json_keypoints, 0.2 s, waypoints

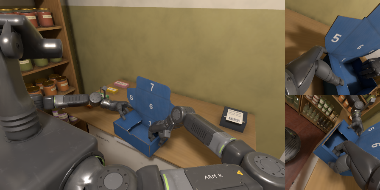R 418 -140 902, 4 -3 -100, 8 100 -2, 5, tips 15 33 124, 22 54 122, 5 52 121, -10 44 54, -22 42 51. L 509 60 929, -24 -90 -36, -97 22 10, 96, tips 21 10 123, 23 -97 126, 6 -106 125, -9 -40 66, -21 -39 60. Base. Camera -98 -350 1469, 76 43 -49, 49 -87 1
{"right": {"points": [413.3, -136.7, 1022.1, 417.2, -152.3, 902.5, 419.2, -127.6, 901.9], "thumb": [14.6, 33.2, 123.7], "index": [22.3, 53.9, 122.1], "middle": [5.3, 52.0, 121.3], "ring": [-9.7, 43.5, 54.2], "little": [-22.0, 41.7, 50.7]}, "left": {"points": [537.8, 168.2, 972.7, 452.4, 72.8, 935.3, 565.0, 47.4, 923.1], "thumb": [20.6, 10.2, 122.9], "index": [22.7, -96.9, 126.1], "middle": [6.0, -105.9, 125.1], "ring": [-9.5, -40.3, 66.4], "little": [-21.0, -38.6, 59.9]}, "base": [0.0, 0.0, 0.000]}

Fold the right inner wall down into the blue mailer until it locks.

{"right": {"points": [419.0, -142.6, 1008.3, 418.4, -152.9, 888.3, 420.2, -133.0, 888.3], "thumb": [17.6, 54.2, 115.7], "index": [22.3, 52.9, 122.1], "middle": [5.3, 50.8, 120.2], "ring": [-10.2, 43.0, 55.7], "little": [-21.6, 41.7, 50.9]}, "left": {"points": [538.0, 168.1, 965.1, 459.8, 71.7, 925.2, 559.0, 49.0, 916.2], "thumb": [2.4, 5.5, 121.7], "index": [23.0, -94.7, 126.8], "middle": [5.9, -105.7, 125.1], "ring": [-9.7, -39.7, 67.2], "little": [-20.5, -39.3, 60.6]}, "base": [0.0, 0.1, 0.000]}
